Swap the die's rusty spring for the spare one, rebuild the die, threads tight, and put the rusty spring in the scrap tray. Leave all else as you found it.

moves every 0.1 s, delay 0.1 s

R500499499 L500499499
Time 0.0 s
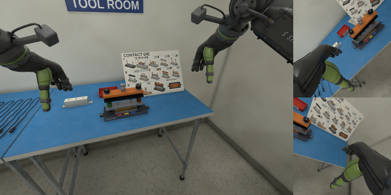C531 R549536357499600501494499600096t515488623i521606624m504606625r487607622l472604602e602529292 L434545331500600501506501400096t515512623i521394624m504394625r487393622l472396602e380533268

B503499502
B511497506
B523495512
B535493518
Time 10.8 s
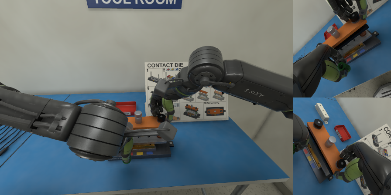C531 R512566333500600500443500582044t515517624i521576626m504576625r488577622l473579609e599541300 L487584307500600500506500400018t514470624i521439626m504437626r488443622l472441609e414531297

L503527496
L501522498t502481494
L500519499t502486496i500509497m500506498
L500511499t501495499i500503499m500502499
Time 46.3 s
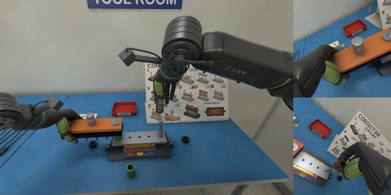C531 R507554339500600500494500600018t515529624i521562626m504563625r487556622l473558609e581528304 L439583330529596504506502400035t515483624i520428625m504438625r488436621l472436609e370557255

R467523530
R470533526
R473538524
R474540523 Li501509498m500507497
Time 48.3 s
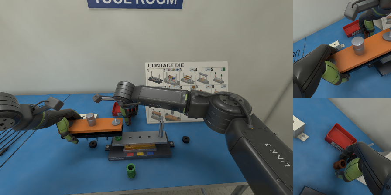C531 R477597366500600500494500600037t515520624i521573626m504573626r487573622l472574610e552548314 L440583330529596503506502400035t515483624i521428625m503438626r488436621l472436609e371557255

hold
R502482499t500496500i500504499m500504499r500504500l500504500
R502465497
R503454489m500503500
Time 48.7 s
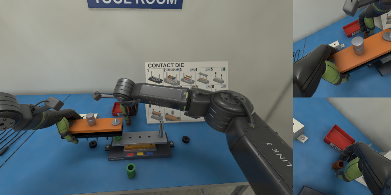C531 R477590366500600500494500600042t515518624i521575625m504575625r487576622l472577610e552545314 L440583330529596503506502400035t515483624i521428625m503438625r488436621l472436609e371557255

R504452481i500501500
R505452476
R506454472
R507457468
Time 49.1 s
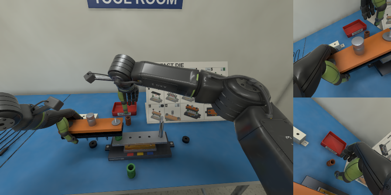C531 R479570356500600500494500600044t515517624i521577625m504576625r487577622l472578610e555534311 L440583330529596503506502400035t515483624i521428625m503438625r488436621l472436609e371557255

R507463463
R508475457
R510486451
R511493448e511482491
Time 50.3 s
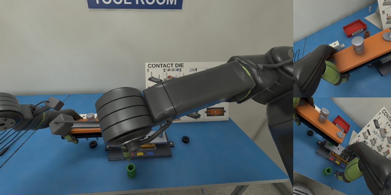C531 R487577309500600500494500600044t515517624i521576625m504576625r487577622l472578610e563521305 L439583330529596504506502400035t515483624i520428625m504438625r488435622l472436609e371557255

R502528495
R502515497
hold
Lt502479496r500505499
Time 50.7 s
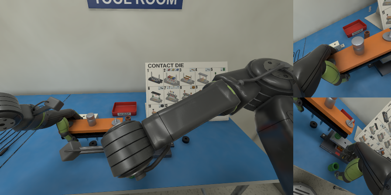C531 R487588307500600500494500600044t515517624i521576625m504576625r487577622l472578610e561526308 L439583330529596504506502400035t515483624i520428625m504438625r488436622l472436609e371557255

hold
R500500499
R499508497
R499517495
R499519496
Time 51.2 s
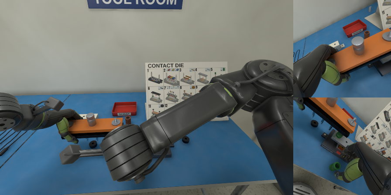C531 R487590306500600500494500600044t515517624i521576625m504576625r487577622l472578610e560527309 L439583330529596504506502400035t515483624i520428625m504438625r488436622l472436609e371557255

R500517498
R501510499
hold
hold
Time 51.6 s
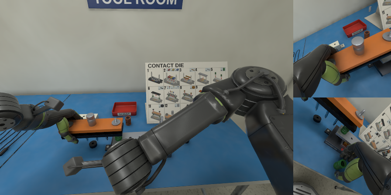C531 R486597306500600500494500600044t515517624i521576625m504576625r487577622l472578610e557531310 L440583330529596504506502400035t515483624i520428625m504439625r488436622l472436609e371557255

Rt500505500i500496500m500495500r500495500l500497500
hold
Rt500505500i500496500m500495500r500495500l500497500
Rt500504500i500496500m500495500r500495500l500496500
Rt500504500i500496500m500495500r500495500l500496500
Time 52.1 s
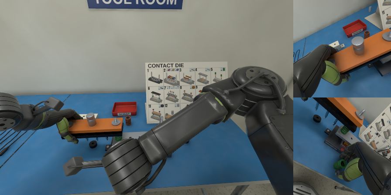C531 R486597306500600500494500600035t515522624i521572625m504571625r487572622l472575610e557531310 L440583330529596504506502400035t515483624i520428625m504439625r488436622l472436609e371557255

Rt500504500i500496500m500495500r500495500l500496500
Rt500504500i500496500m500494500r500495500l500496500
Rt500504500i500496500m500495500r500495500l500495500
Rt500504500i500496500m500494500r500495500l500494500
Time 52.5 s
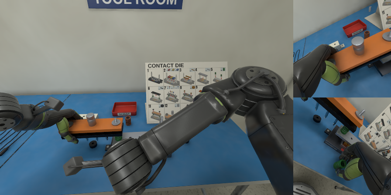C531 R486597306500600500494500600025t515526624i521567625m504565626r487565622l472570610e557531310 L440583330529596504506502400035t515483624i520428625m504439625r488436622l472436609e371557255

Rt500499500i500496500m500499499r500495500l500494500
Ri500496500m500500499r500495500l500494500
Rt500500499i500496500r500495500l500494500
Rt500505499i500499500m500498500r500498500 Li500509498m500506498r501506498
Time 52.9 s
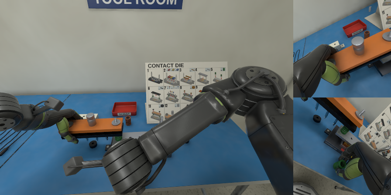C531 R486597306500600500494500600023t515525625i521563625m504563625r487559622l472562610e557531310 L440583330529596504506502400035t515483624i520428625m504439625r488436622l472436609e371557255

Rt501514497i500497499m500496499
Rt502519495i500493497m500495498
Rt501515496i500493497 Lm500505498r500504499
Ri500492498m501494498
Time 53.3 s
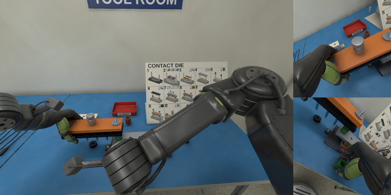C531 R486597306500600500494500600020t515529624i521563625m504563625r487558622l472559610e557531310 L440583330529596504506502400035t515483624i520428625m504439625r488437622l472436609e371557255

Rt501513497
hold
Rm500494498
hold
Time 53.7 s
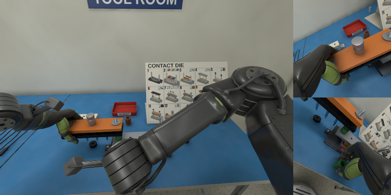C531 R486597306500600500494500600019t515529624i521563625m504563626r487558622l472559610e557531310 L440583330529596504505502400035t515483624i520428625m503439625r487437622l472436609e371557255

R501497499
R502485499
R503470501
R507461506
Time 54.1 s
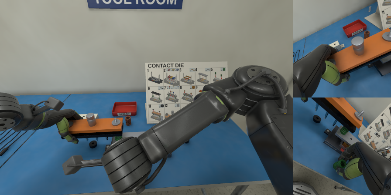C531 R486594306500600500494500600019t515529624i521563626m504563626r487558622l472559610e558530310 L440583330529596504505502400035t515483624i520428625m503439625r487436622l472436609e371557255

R512457511t501514496i499492497
R515456514t501516495i499491497m500493497
R516456515t502518494i499490496m500492497
R517456516t502519494i499489496
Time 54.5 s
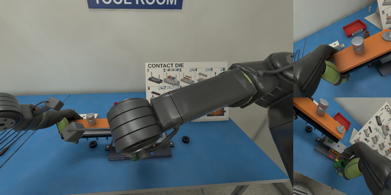C531 R491574311500600500494500600019t515529624i521563625m504563625r487558622l472559610e570521305 L439583330529596504505502400035t515483624i520428625m503439625r487436622l472436609e371557255

R518458517m501492497
R521463520
R525470525
R530482529
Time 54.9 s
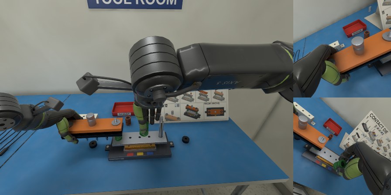C531 R498559319500600500493500600019t515529624i520563625m504563625r487558622l472559610e577519301 L439583330529596504505502400035t515483624i520428625m503439625r487436622l472436609e371557255

R531492531
R527500527
R520503519
R511502509
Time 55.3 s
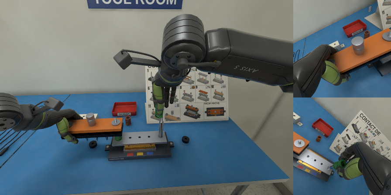C531 R511555333500600500493500600019t515529624i520563625m504563625r487558622l472559610e589524299 L439583330529596504505502400035t515483624i520428625m503439625r487436622l472436609e370557255

hold
hold
hold
hold
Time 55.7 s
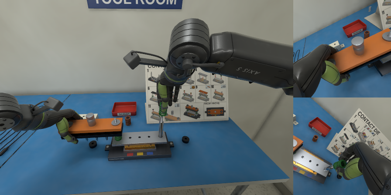C531 R513556334500600500494500600019t515529624i520563625m504563625r487558622l472559610e590524299 L439583330529596504505502400035t515483624i520428625m503439625r487436622l472436609e370557255

hold
R501503499
R500508499
R501516499
R501522499e502507502 Lt501479496m501505499
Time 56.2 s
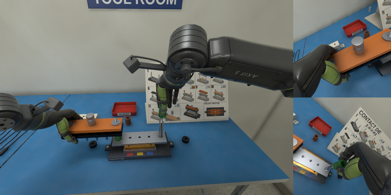C531 R512558334500600500494500600019t515529624i520563625m504563625r487558622l472559610e590525299 L439583330529596504505502400035t515483624i520428625m503439625r487436622l472436609e370557255

R501527499
R502528499
R502528498t501518495i500489497
R501527498
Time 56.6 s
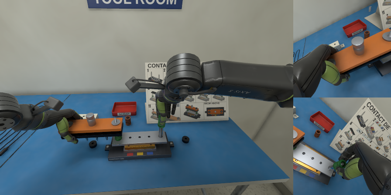C531 R513572334500600500494500600019t516529624i521563625m504563625r487558622l472559610e592531301 L439583330529596504506502400035t515483624i520428625m504438626r487436622l472436609e370557255

R501523499
R501517499
R501514498
R502512498t500514496i499492497m500494497
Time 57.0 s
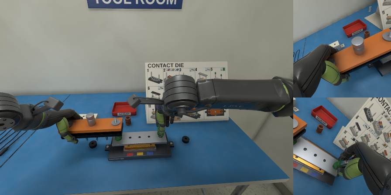C531 R512580334500600500494500600019t515529624i521562625m504563625r487558622l472559610e592534302 L439583330529596504506502400035t515483624i520428625m504438626r487436622l472436609e370557255

R502507499t500505499i500497499m500498499
Rt500499500i500501500m500501500r500501500l500501500
Rt500497500i500503500m500503500r500504500l500504500
Rt500495500i500505500m500505500r500506500l500506500
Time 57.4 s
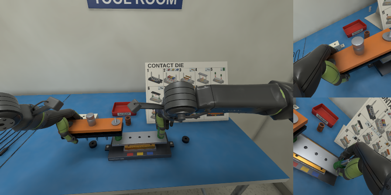C531 R513583334500600500494500600023t515527625i521564625m504564625r487559622l472560610e592536303 L439583330529596504506502400035t515483624i520428625m504438626r487436622l472436609e370557255

R501500499t500491500i500511500m500511500r500514500l500515500
Rt500493500i500508500m500508500
Rt500497500r500509500l501510499
hold
